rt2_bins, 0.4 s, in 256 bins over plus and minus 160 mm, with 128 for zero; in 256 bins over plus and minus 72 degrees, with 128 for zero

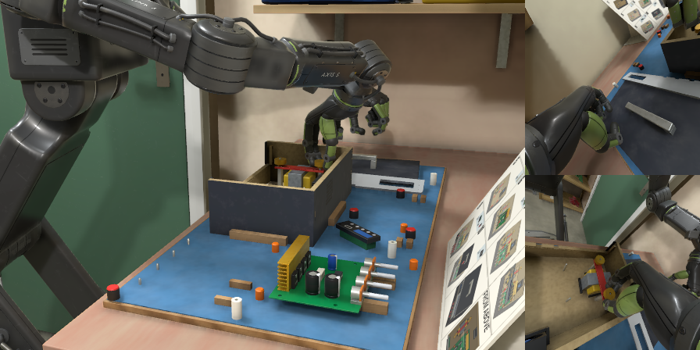R 478 2 90, -1 1 -100, -59 80 1, 19, tips 15 29 125, 24 63 126, 6 63 126, -10 40 66, -22 39 59. L 582 241 86, 13 -12 -98, -75 63 -17, 11, tips 18 -28 106, 18 -66 108, 6 -43 74, -10 -40 66, -22 -39 60. Base. Camera 500 -1087 390, -12 95 -29, 99 12 -1

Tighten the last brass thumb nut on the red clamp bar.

0 127 127 128 127 128 77 251 129 135 126 127 125 127 128 125 126 128 128 127 128 128 128 128 128 128 128 128 128 225 128 128 128 128 128 128 128 128 128 128 128 128 128 128 128 128 128 128
